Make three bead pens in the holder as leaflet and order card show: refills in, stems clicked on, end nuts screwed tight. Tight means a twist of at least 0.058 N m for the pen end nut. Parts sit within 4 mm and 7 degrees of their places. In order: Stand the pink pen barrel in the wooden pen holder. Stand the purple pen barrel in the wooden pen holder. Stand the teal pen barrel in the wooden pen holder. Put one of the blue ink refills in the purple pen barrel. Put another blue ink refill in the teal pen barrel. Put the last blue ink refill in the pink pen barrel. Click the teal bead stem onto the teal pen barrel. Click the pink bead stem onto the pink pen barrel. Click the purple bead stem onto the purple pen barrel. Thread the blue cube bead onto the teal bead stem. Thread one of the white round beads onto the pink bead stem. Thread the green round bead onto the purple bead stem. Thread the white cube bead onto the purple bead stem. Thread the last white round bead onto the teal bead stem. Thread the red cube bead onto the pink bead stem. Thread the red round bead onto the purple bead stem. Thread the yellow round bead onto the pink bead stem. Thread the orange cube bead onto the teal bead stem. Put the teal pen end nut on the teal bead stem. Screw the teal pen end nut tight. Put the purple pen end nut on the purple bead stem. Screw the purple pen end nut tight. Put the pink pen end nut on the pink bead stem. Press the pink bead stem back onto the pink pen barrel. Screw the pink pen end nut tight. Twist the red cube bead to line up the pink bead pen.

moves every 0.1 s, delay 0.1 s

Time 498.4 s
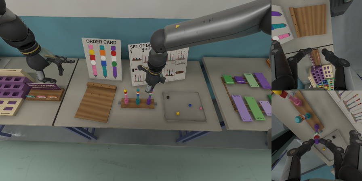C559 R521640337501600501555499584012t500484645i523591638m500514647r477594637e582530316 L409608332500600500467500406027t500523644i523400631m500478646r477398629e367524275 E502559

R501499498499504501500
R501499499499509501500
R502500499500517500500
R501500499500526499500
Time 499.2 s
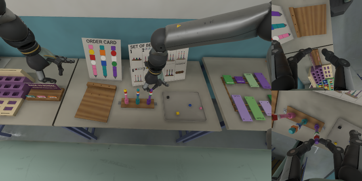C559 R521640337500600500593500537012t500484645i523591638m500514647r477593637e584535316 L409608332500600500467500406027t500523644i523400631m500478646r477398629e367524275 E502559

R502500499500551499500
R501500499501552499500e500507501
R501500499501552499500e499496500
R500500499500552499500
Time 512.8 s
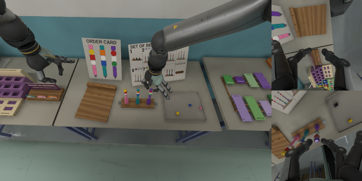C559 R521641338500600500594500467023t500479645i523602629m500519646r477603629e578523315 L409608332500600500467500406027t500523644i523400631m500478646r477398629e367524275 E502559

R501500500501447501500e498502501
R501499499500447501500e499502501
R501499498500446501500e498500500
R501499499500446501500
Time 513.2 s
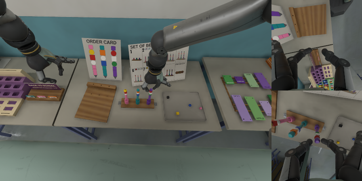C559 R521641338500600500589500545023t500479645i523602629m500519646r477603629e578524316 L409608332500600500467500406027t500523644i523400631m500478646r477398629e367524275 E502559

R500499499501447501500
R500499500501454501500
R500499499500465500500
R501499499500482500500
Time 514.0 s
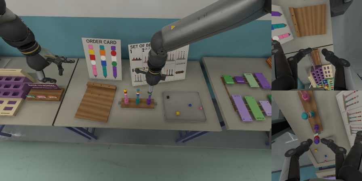C559 R520641338500600500526500597023t500479645i523602629m500519646r477603629e573519315 L409608332500600500467500406027t500523644i523400631m500478646r477398629e367524275 E502559

Rt500503500m500499500
R502499499t500506499m500496500
R502499500t500506500
Rt500505500m500496500
R501500499500501501500t500504500m500496500
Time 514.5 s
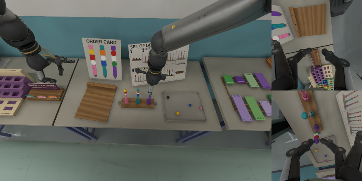C559 R521641338500600500526500597016t500483645i523602629m500517646r477603629e573518315 L409608332500600500467500406027t500523644i523400631m500478646r477398629e367524275 E502559

R501500499500504500500m500495500
R502499499500509500500t500502499i500499501m500496499r500499501
R502499499500517500500t500503499i500495504m500496498r500496503
R502500498500526500500t500505499i500494505m500494498r500495504
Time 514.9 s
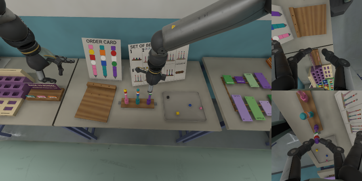C559 R521641338500600500532500595012t500485645i523602629m500515647r477603629e574519315 L409608332500600500467500406027t500523644i523400631m500478646r477398629e367524275 E502559

R501500498500538500500i500494505r500495504
R501500498500549499500i500495504
R501500498500554499500i500495504r500496503
R501500498500554499500
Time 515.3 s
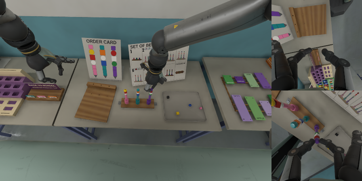C559 R521641338500600500578500563011t500486645i523595635m500515647r477597633e578523315 L409608332500600500467500406027t500523644i523400631m500478646r477398629e367524275 E502559

R501500498500554499500t500504498i500497502r500496503e506513502
R501501498500554499500
R501500498500554499500r500497502
R501500498500556500500
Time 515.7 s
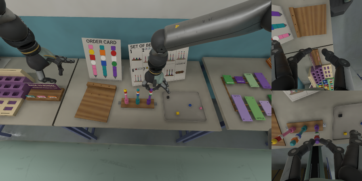C559 R521641338500600500600500497011t500486645i523592638m500515647r477594636e581529316 L409608332500600500467500406027t500523644i523400631m500478646r477398629e367524275 E502559

R501501498500556500500e505513501
R501501498500554499500
R501500498500555499500
R500500498500554499500
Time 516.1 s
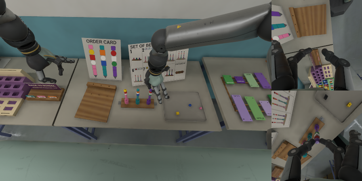C559 R521641338500600500556500417011t500486645i523591638m500515647r477592637e584535316 L409608332500600500467500406027t500523644i523400631m500478646r477398629e367524275 E502559

R501501498499555499500
R501501499500554499500e500508501
R500500499500554499500e497498501
R500500499500555500500
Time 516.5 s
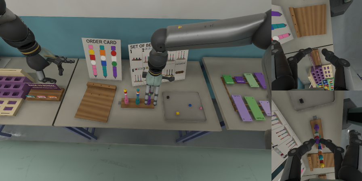C559 R521641338500600500477500403011t500486645i523591638m500515647r477592637e586540317 L409608332500600500467500406027t500523644i523400631m500478646r477398629e367524275 E502559

R500501499500554500500e500502500
R501501499500554499500e496499501
R501500500500555499500e496500501
R500500500500555499500e496499501
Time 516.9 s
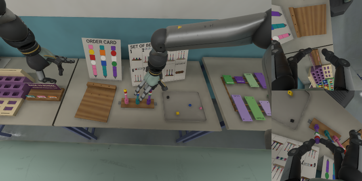C559 R520641338500600500419500442011t500486645i523591638m500515647r477592637e586540317 L409608332500600500467500406027t500523644i523400631m500478646r477398629e367524275 E502559

R501500499500555499500e500501500
R501500499500555500500e499501500
R501500499500556500500e500500500
R501500500500555499500
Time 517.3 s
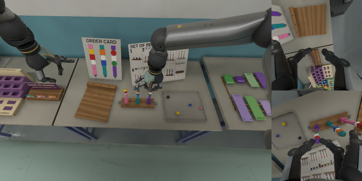C559 R520640338500600500402500521011t500486645i523591638m500515647r477592637e586539317 L409608332500600500467500406027t500523644i523400631m500478646r477398629e367524275 E502559

R502500499500554499500e497500501
R502500499500553499500
R501500499500545500500e500504500
R501501499500534500500
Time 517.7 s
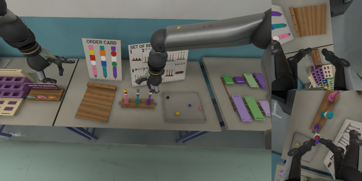C559 R521642338500600500458500591011t500486645i523591638m500515647r477592637e586541317 L409609332500600500467500406027t500523644i523400631m500478646r477398629e367524275 E502559

R502499499500519500500
R502499499500506500500
R501500499
hold
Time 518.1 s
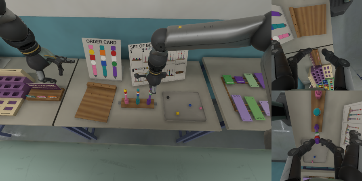C559 R521641338500600500489500599011t500486645i523591638m500515647r477592637e587542317 L409608332500600500467500406027t500523644i523400631m500478646r477398629e367524275 E502559

Rt500502500m500495498r500499501
R501500499500499500500t500501500m500498500r500500501
R501500499500497500500t500499500m500501500r500500499
R501500499500494500500r500500499
R501499499500490500500m500501500r500500499
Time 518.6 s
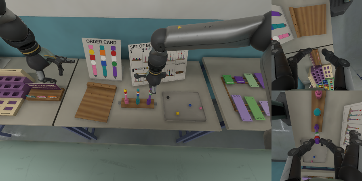C559 R520641338500600500487500599013t500485645i523591638m500516647r477592638e586542317 L409608332500600500467500406027t500523644i523400631m500478646r477398629e367524275 E502559

R501499499501483500500t500499500m500501500
R501499499501475501500t500497500m500503500
R501499498500462501500t500494500i500504497m500505500r500504498e497490500
R500499498500451501500i500507495m500503500r500507495
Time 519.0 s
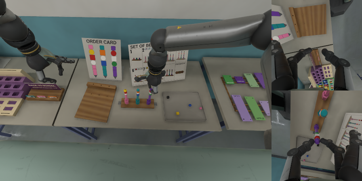C559 R520641338500600501462499593016t500484645i523591638m500518647r477591637e586541317 L409608332500600500467500406027t500523644i523400631m500478646r477398629e367524275 E502559

R500499499500446501500i500509494r500508495
R500499499500446501500i500507494e491489501
R500499499500445501500i500504496r500504497
R501499498501446501500i500503497m500499499e491488500
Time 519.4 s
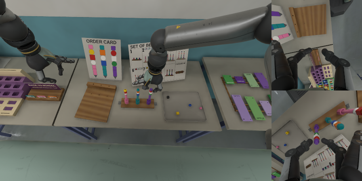C559 R520641338500600500408500540024t500479645i523600632m500521647r477601631e584535317 L409608332500600500467500406027t500523644i523400631m500478646r477398629e367524275 E502559

R501500498501446501500i500502498r500501499
R501499499500446501500e492486499
R501499499500446501500r500502498
R500499498500446501500i500505496
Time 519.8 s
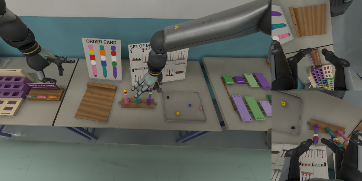C559 R520641338500600500409500459023t500479645i523598633m500520646r477601631e581529316 L409608332500600500467500406027t500523644i523400631m500478646r477398629e367524275 E502559

R500499498501446501500e489487499
R501499499501446501500i500504496
R502499499500446501500i500503497e496497500
R502499499500445501500i500503497e499503501
